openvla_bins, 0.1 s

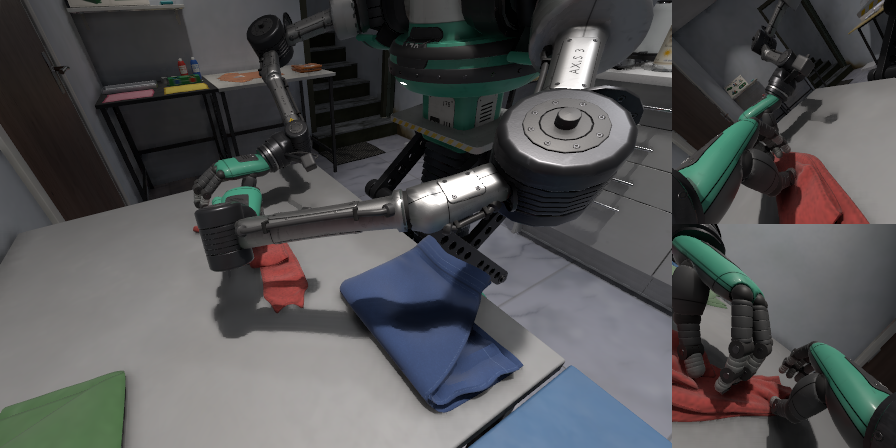R -232 -23 604, -44 87 22, -72 -20 -67, 37, tips 15 22 124, 21 74 125, 4 74 125, -13 75 122, -27 77 110. L -144 8 559, -7 46 89, 21 88 -43, 24, tips 15 -28 124, 21 -67 126, 4 -67 125, -13 -68 122, -27 -69 110. Base. Camera 487, -5 -82 -57

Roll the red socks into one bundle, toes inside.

128 128 128 128 128 128 124 128 128 128 128 128 128 128 128 128 128 128 128 128 128 128 131 131 124 127 128 128 72 128 129 129 128 128 128 128 128 128 128 128 128 128 128 128 128 128 128
